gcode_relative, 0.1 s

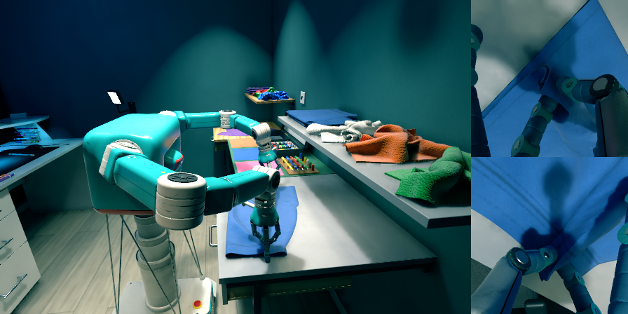R 461 -303 792, 0 0 -100, 100 -4 0, 2, tips 0 1 121, 85 0 118, 0 16 122, -85 0 118. L 554 122 830, 24 0 -97, 97 -3 24, 0, tips 0 17 122, 76 0 121, 0 4 121, -83 0 119. Base. Camera 369 -940 1298, 2 94 -33, 100 -3 -3

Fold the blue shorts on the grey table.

T1 G91 G1 X2.0 Y-0.3 Z-1.5 A0.0 B0.0 C0.0 S0.0
T2 G91 G1 X5.2 Y0.2 Z-5.1 A0.0 B-0.5 C0.0 S0.0
